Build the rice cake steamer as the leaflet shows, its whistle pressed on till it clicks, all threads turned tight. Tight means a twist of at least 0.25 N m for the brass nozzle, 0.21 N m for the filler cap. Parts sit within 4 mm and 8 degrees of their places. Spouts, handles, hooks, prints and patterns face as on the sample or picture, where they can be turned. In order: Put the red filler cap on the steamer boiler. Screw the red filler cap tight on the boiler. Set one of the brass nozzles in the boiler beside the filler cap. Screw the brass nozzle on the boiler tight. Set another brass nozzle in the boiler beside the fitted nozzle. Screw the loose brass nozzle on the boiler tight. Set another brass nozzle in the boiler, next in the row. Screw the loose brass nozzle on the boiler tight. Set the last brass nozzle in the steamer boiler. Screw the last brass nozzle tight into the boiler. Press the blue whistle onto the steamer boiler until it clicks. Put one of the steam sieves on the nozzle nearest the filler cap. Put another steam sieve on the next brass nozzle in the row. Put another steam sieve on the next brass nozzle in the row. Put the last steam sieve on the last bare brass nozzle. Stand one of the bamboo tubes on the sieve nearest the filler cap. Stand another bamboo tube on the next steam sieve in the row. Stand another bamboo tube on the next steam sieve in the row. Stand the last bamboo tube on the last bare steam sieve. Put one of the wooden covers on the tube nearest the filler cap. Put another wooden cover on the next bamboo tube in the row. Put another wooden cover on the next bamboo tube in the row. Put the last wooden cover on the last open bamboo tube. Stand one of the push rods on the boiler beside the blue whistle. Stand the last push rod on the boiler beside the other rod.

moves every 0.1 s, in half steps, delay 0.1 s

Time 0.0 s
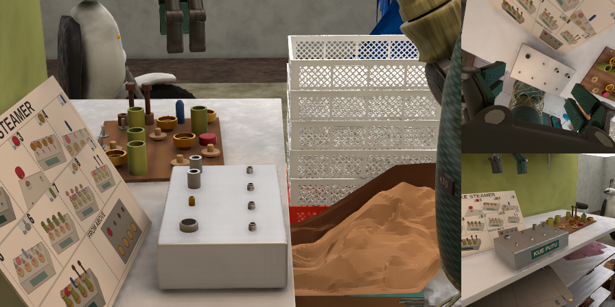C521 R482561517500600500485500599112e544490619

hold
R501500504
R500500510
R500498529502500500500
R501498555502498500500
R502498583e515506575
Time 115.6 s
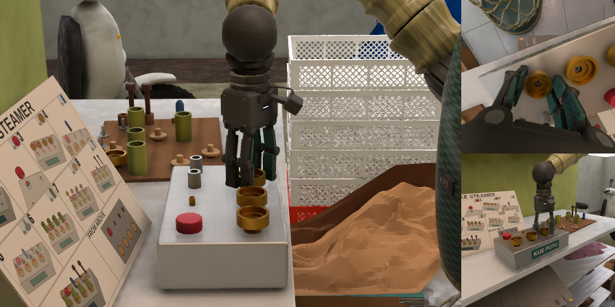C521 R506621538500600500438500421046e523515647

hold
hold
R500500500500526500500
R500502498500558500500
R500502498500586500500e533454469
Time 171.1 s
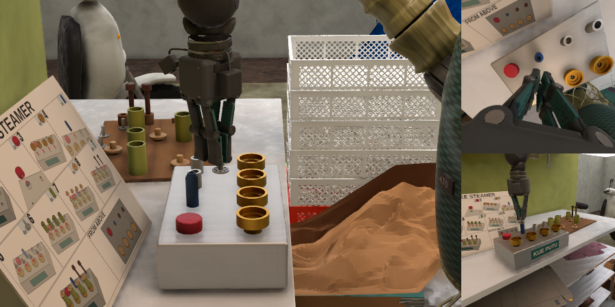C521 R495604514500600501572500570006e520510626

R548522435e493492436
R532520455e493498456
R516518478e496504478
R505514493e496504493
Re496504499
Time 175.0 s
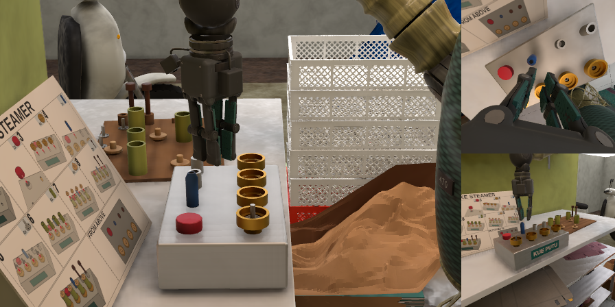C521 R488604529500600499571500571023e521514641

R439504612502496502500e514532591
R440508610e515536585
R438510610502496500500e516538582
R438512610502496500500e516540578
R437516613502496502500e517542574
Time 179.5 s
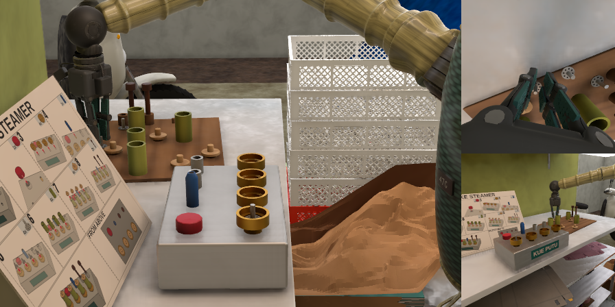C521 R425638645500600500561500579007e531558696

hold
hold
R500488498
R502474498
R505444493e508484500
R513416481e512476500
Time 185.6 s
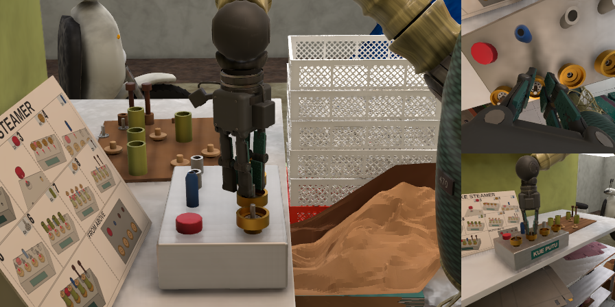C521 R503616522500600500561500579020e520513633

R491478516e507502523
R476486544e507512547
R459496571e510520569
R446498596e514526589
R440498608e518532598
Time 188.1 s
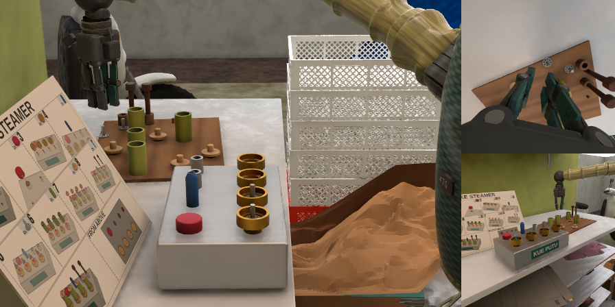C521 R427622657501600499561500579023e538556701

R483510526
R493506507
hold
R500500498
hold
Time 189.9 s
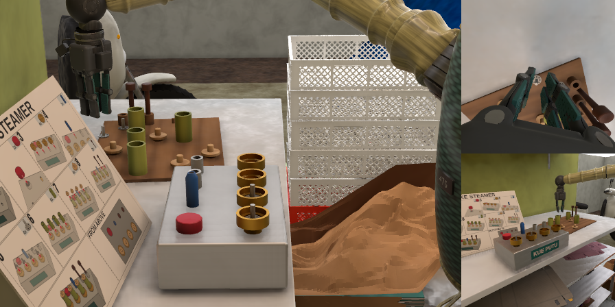C521 R424631662500600500561500579023e536558701

R500534500e496514503
R500522500e496514503
R500510498
R502502498
R502500498
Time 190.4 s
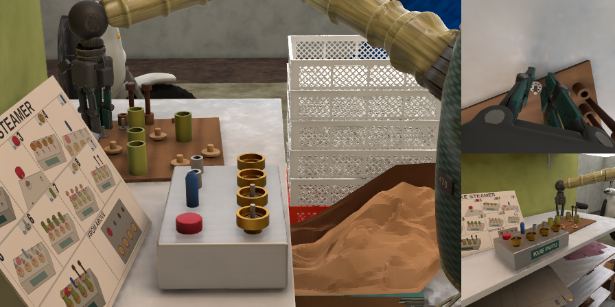C521 R424638662500600500561500579023e536561701

hold
R500498498500500500484
hold
hold
hold
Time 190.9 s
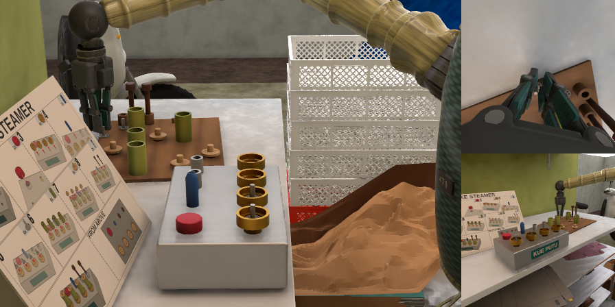C521 R424638662500600500561500579007e536561701

hold
R502500500500500500497
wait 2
R500498498
hold
R500496498
R502492498
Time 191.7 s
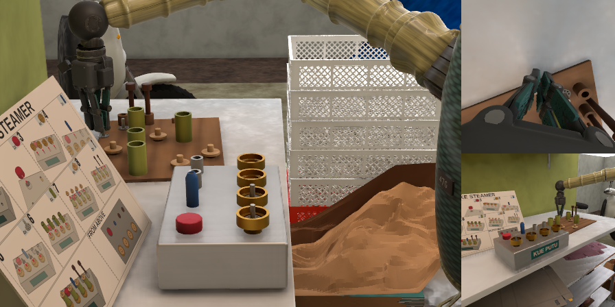C521 R424638662500600500561500579006e536561701

R505478493
R513464481
R528444456
R547430429e519472502
R561418408e521468502
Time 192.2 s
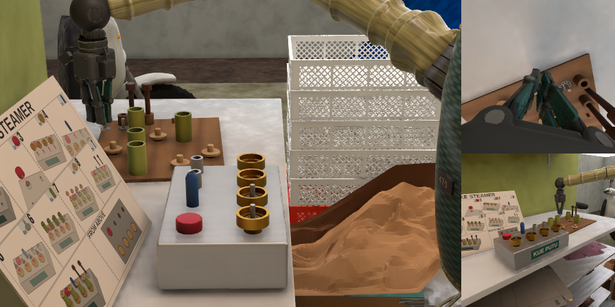C521 R428629656500600500561500579006e539556701

R569416395e520462496
R572424390e514458489
R575434387e509458484
R573452387e502462481
R573470387500500498500e496466478
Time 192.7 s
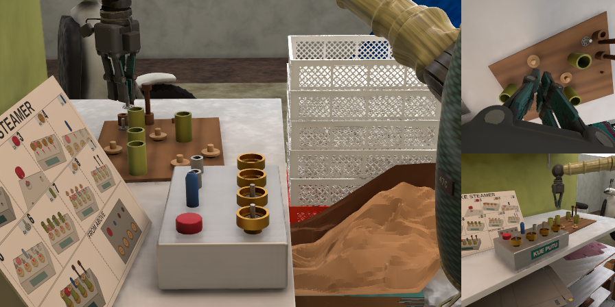C521 R446610627499600500561500579006e543545699

R573484387e493466475
R574494389e488466470
R574498389e485466464
R572500390e482464459
R571500388e478462453
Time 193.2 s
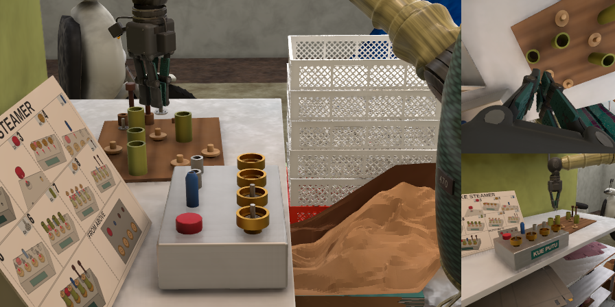C521 R468607595500600501561500579006e539535690

R573500387e477458445
R573500387e476458440
R573500387e475458434
R573500387e473456428
R574502389e474456422
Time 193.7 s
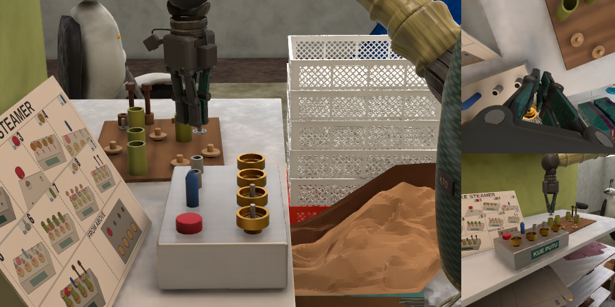C521 R485607568500600501561500579006e533523672

R570502392e475458417
R566502399e477462417
R551506418e482472432
R536508444e486484452
R519510472e489496476
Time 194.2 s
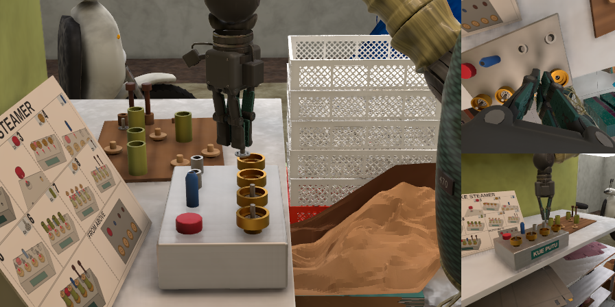C521 R502608543500600501561499579006e528514653

R506508489
R502506498
hold
hold
R500500498
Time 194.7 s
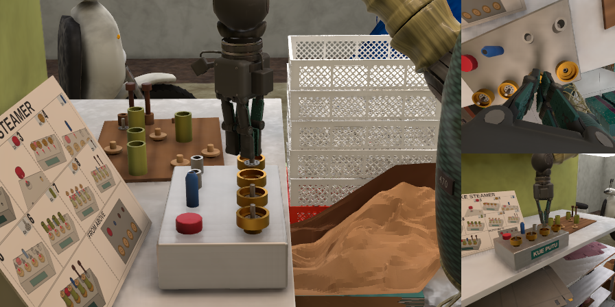C521 R503609540500600500561500579006e527514652

hold
hold
R500500500
hold
R500502500
R500502502
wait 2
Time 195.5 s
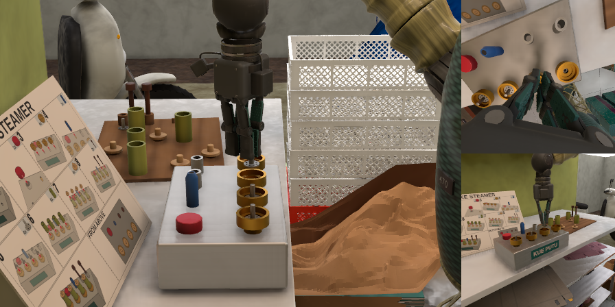C521 R503610541500600500561500579006e527514652

hold
R500508498
R500518500
R500522500
R500522500
R502518500e491508498
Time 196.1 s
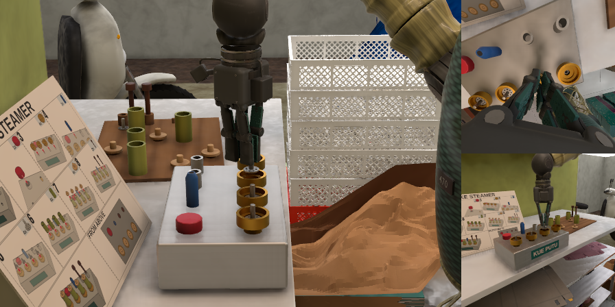C521 R503613541500600500561500579006e526515651

R500512500e492508500
R500508500e496504499
R500506500e498502498
R502506498e498502498
R500504498
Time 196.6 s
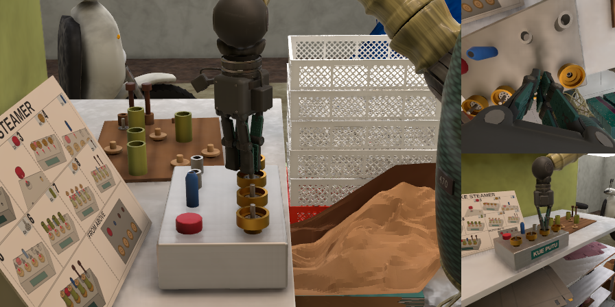C521 R503616541500600500561500579006e525516651

R500502500
hold
hold
hold
R500500500500500500513
hold
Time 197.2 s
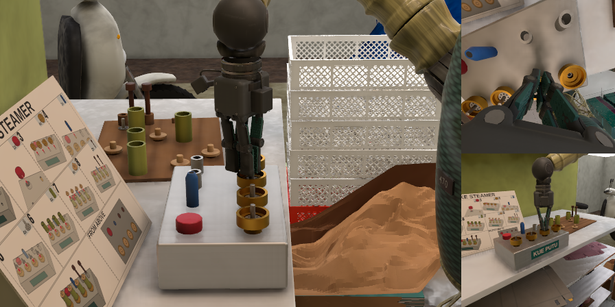C521 R503617541500600500561500579006e524516651

hold
hold
hold
hold
R500492498
R500482500
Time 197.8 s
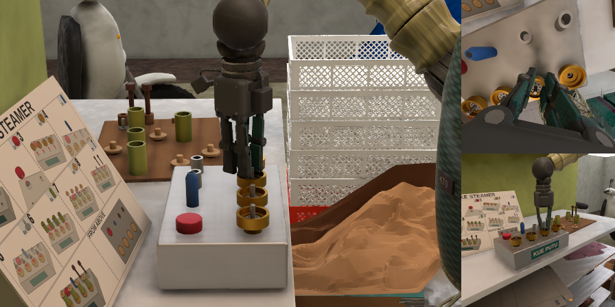C521 R503616541500600500561500579019e525516651

R497476505
R491478516500498500500
R476486544500494500500e511518547
R462494573500490500500e515534573
R450500598500484500500e520546590
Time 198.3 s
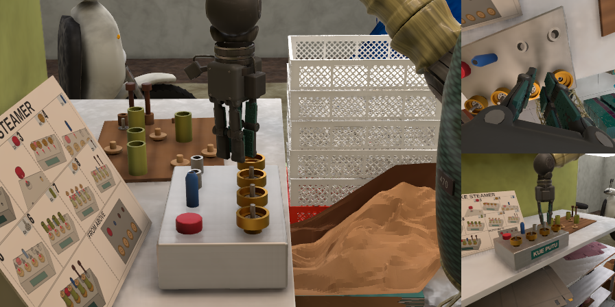C521 R498612550500600500558500582019e528519661

R442500609502476500495e524556597
R439500612502468502500e525562595
R437500615500458502500e529564592
R439500614502450500500e529564586
R439500614502442500500e529566576
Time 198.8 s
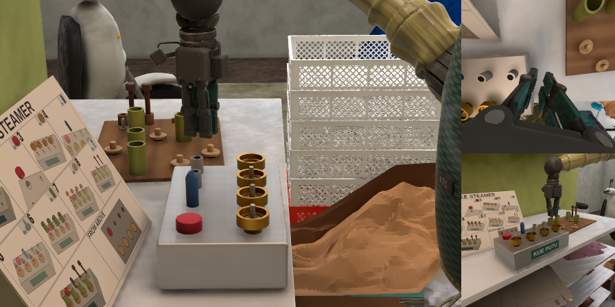C521 R482612580500600499528501596014e535536687

R437500615502434500500e530564569
R437498615502430502500e529562562
R437498615502428502500e527558554
R437500615502426502500e528552547
R438500616502428502500e524548540
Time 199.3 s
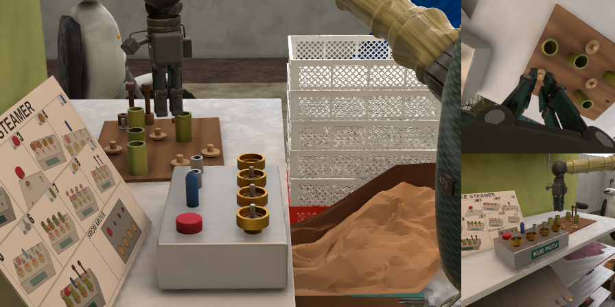C521 R465612612500600499465501594014e543552703

R438498616502432502500e521542533
R437498613502438500500e517534525
R437498613502444500500e514530520
R437498615502452502500e511526516
R437498615502462502500e508516511
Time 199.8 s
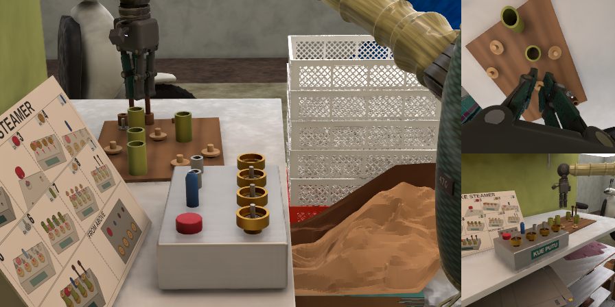C521 R447612646501600499419501559014e548562710

R438500610502472502500e501514506
R441504604502480502500e496514503
R453520583502486502500
R468534555500492502500
R483546526
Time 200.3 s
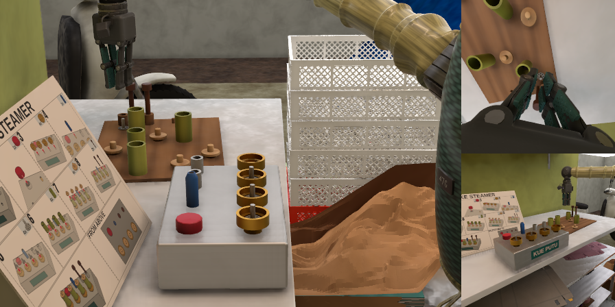C521 R436617668501600499412501547014e547566711

R493550507502498502500
R498538500
R500520498
R502506498
hold
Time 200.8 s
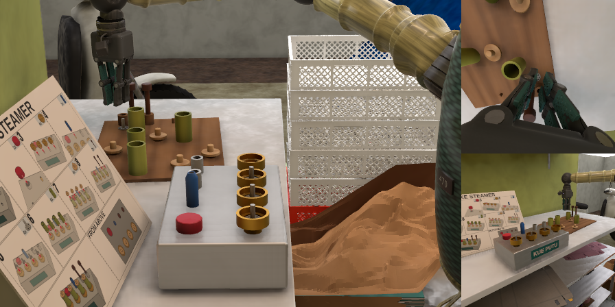C521 R435625669500600500411500546014e547568711

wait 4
R501496496
hold
hold
hold
R502514500
